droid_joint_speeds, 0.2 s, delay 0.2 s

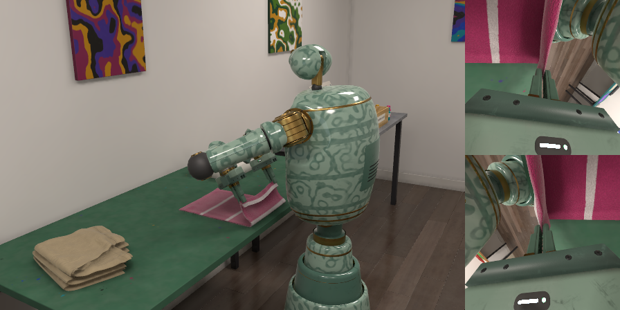R joints 66 32 -80 110 135 -122 31, 298 -107 97, -50 1 -86, 86 0 -50, 4. L joints 71 39 -86 112 136 -118 23, 301 155 99, -52 1 -86, -86 0 52, 5. Torso joints 341. Base. Camera -576 1626 764, 51 -82 -27, -85 -52 -3

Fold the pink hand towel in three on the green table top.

[-0.02, -0.17, -0.01, -0.58, 0.18, -0.13, -0.33, 1.00, -0.02, -0.20, -0.03, -0.58, 0.19, -0.15, -0.29, 0.94, 0.000, 0.000, 0.000, 0.00]
